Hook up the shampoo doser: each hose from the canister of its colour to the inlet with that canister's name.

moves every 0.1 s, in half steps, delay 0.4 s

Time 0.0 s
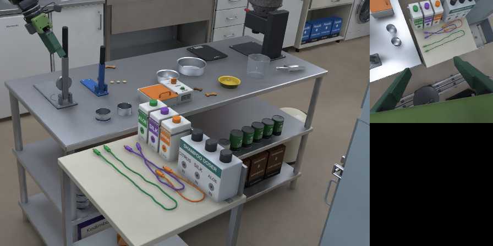C529 R402656632547588500548474416104e320500607

hold
E498510
E494535
E488568
E483599
E480617
E480618
E483601
E488568
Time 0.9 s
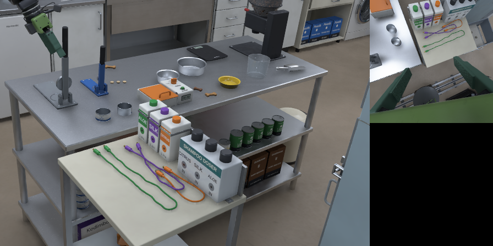C529 R402656632547588500548474416104e320500607

hold
hold
hold
hold
hold
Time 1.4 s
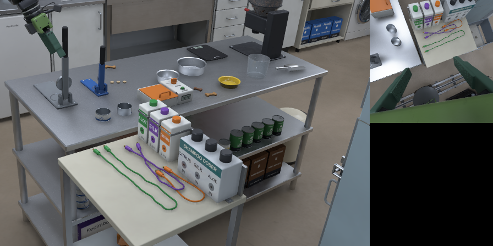C529 R402656632547588500548474416104e320500607

hold
E501500
E512493
E537479
E570459
E602441
E623429
E630425
